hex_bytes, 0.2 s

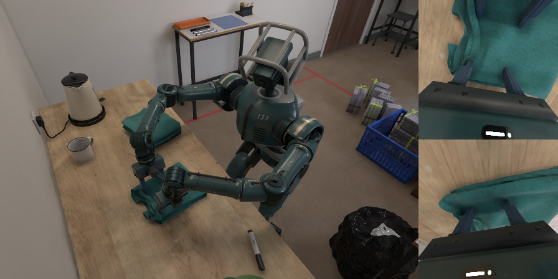R -211 862 677, 14 96 -24, 79 3 61, 65. L -148 862 593, -21 96 20, 78 4 62, 65. Base. Camera 1767, 0 67 74, 100 0 0

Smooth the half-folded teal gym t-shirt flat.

7FE7CA8097FA8058015D67F97CA8017F68077FD5D8800800800
